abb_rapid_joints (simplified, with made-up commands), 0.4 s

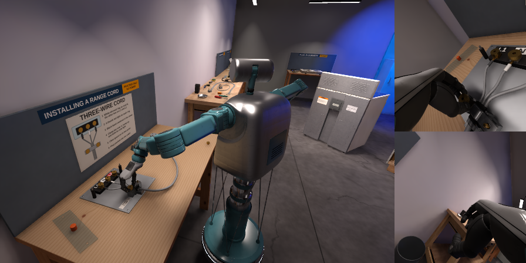R joints 43 109 -93 122 -71 -45 164, 376 -499 131, 65 2 -76, 76 -16 64, 18, tips 17 23 106, 17 70 108, 6 44 75. L joints 85 103 -107 113 49 -84 127, 246 624 63, 0 0 -100, 29 -96 0, 16, tips 15 -29 124, 24 -59 126, 6 -60 125. Torso joints 346. Base. Camera -474 868 723, 65 -61 -45, -67 -74 4
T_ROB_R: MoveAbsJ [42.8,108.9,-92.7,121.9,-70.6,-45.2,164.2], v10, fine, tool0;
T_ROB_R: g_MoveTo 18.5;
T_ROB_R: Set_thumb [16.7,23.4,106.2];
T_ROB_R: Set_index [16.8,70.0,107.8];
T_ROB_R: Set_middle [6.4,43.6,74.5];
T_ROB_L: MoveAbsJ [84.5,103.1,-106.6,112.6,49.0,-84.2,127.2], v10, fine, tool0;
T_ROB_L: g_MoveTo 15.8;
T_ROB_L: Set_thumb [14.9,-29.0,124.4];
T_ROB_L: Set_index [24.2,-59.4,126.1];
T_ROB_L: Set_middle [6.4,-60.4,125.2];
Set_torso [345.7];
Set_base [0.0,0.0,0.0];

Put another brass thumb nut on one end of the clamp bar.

T_ROB_R: Set_thumb [16.7,23.5,106.1];
T_ROB_R: Set_index [16.7,69.9,107.8];
T_ROB_R: Set_middle [6.4,43.7,74.6];
T_ROB_L: MoveAbsJ [84.8,103.1,-106.0,112.6,49.8,-85.4,127.7], v10, fine, tool0;
T_ROB_L: g_MoveTo 20.3;
T_ROB_L: Set_thumb [14.7,-26.4,124.6];
T_ROB_L: Set_index [24.1,-62.0,126.3];
T_ROB_L: Set_middle [6.4,-63.1,125.4];
Set_base [0.0,0.1,0.0];
